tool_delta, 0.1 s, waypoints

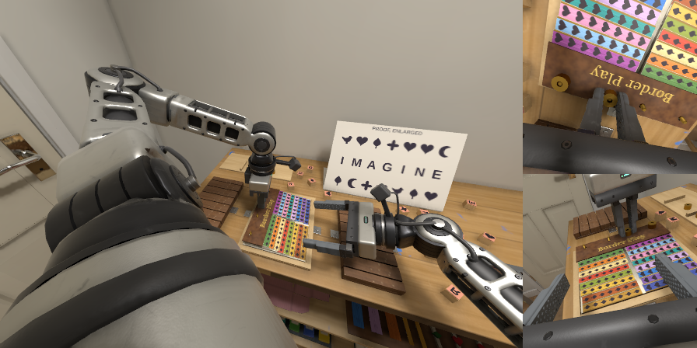R 127 348 258, -85 34 39, 42 0 91, 110. L 2 389 364, 0 100 0, -17 0 -99, 17. Base. Head 57 38. Camera 434, 0 62 79, 100 0 0

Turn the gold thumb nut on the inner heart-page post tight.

R500500500499500500500 L499500500500500578495 B500500499 E498500
